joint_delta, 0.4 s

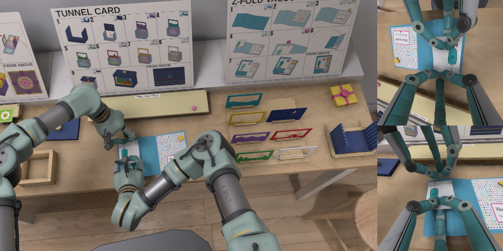R joints 66 4 -117 108 53 -124 -73, 477 26 36, 81 -3 -59, -35 -82 -45, 0, tips 0 -8 146, 7 3 146, -7 5 147. L joints 83 13 -110 62 136 -75 0, 549 22 58, -19 -29 -94, -49 85 -17, 9, tips 0 13 147, 11 -7 147, -10 -6 147. Torso joints 414. Base. Camera 127 -97 1081, 38 -8 -92, -21 -98 0

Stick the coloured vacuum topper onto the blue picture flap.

R509502504497517542475500t500505498i495499498m506495496 L493511493542472530518501t500500500i500500500m500500500 B500500500
